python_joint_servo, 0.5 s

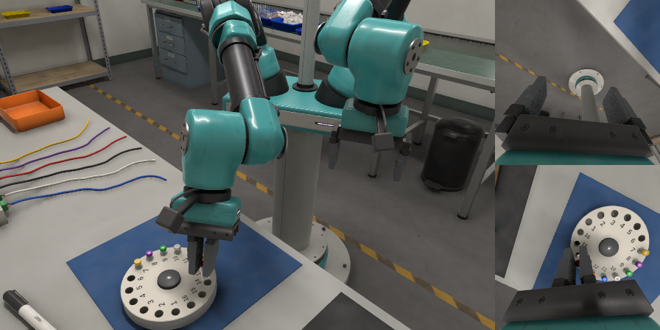R joints -22 76 46 -32 46 -152, 876 57 70, 39 6 -92, 17 -99 0, 10. L joints -6 37 96 -26 52 23, 654 257 162, 0 0 -100, 0 -100 0, 94. Camera 1232 266 500, -79 -30 -53, -36 93 0
right.servo_j([-0.384, 1.323, 0.804, -0.563, 0.802, -2.647])
right.gripper.move(0.010)
left.servo_j([-0.108, 0.638, 1.683, -0.446, 0.911, 0.400])
left.gripper.move(0.094)

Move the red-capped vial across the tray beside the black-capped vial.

right.servo_j([-0.385, 1.327, 0.808, -0.566, 0.793, -2.640])
right.gripper.move(0.007)
